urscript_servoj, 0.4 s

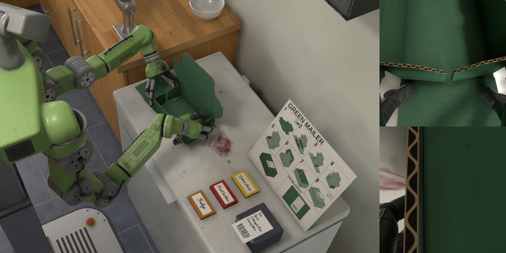R joints -18 -6 27 87 8 -65 -59, 634 -49 35, 79 12 -60, -13 99 2, 6, tips 19 -11 146, 18 11 143, -18 11 146, -18 -10 146. L joints 16 8 56 30 86 -124 36, 570 163 27, 6 -68 -73, -100 -7 -2, 126, tips 18 81 144, 18 -71 148, -18 -44 144, -18 55 142. Torso joints 702. Base. Camera -56 -1093 1623, 31 53 -79, 88 -48 2
servoj([-0.3201, -0.1124, 0.4745, 1.5185, 0.1480, -1.1382, -1.0376]) # right
rq_move(243) # right
set_thumb([0.019, -0.011, 0.146]) # right
set_index([0.018, 0.011, 0.143]) # right
set_middle([-0.018, 0.011, 0.146]) # right
set_ring([-0.018, -0.010, 0.146]) # right
servoj([0.2794, 0.1354, 0.9692, 0.5232, 1.5048, -2.1693, 0.6323]) # left
rq_move(0) # left
set_thumb([0.018, 0.081, 0.144]) # left
set_index([0.018, -0.071, 0.148]) # left
set_middle([-0.018, -0.044, 0.144]) # left
set_ring([-0.018, 0.055, 0.142]) # left
set_torso([0.702])
set_base([0.000, 0.000, 0.0000])

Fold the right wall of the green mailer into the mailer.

servoj([-0.3307, -0.1312, 0.4516, 1.5362, 0.0790, -1.0916, -1.0209]) # right
rq_move(255) # right
set_thumb([0.018, -0.003, 0.144]) # right
set_index([0.018, 0.014, 0.144]) # right
set_middle([-0.018, 0.002, 0.142]) # right
set_ring([-0.018, -0.002, 0.142]) # right
servoj([0.2708, 0.1412, 0.9291, 0.5207, 1.4868, -2.1456, 0.5975]) # left
rq_move(14) # left
set_thumb([0.018, 0.076, 0.145]) # left
set_index([0.018, -0.068, 0.149]) # left
set_middle([-0.018, -0.044, 0.146]) # left
set_ring([-0.018, 0.054, 0.143]) # left
set_torso([0.701])
set_base([0.000, 0.000, 0.0001])
